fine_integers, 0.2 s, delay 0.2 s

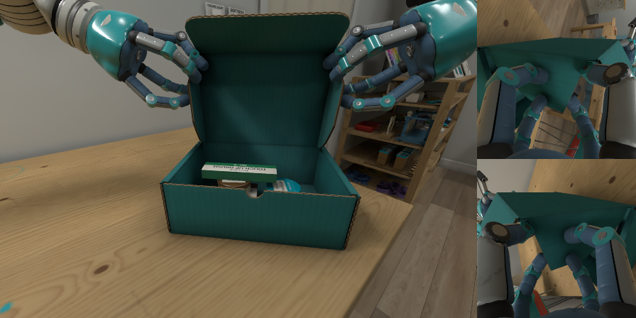R 468 -104 190, 21 86 -47, -60 -26 -75, 44, tips 0 -33 123, 21 0 121, 0 25 122, -23 0 121. L 478 101 187, 18 -86 -48, 59 -30 75, 45, tips 0 33 123, 22 0 120, 0 -25 121, -22 0 121. Base. Head 5 24. Camera 168 7 208, 91 7 -41, 8 -100 0
46827,-10438,18993,-19053,7927,1905,4412,0,-3253,12322,2055,0,12085,0,2498,12188,-2250,0,12140,47821,10118,18727,19332,7640,-2124,4514,0,3345,12346,2162,0,12040,0,-2509,12140,-2170,0,12101,0,0,0,808,4197

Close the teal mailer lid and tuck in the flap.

44083,-10511,16271,-18834,5903,-1052,3095,0,-2796,12245,2564,0,12292,0,2681,12278,-2471,0,12249,45109,10372,15826,18981,5754,799,3014,0,2468,12146,2199,0,12117,0,-2281,12136,-1985,0,12012,11,-1,0,811,4197
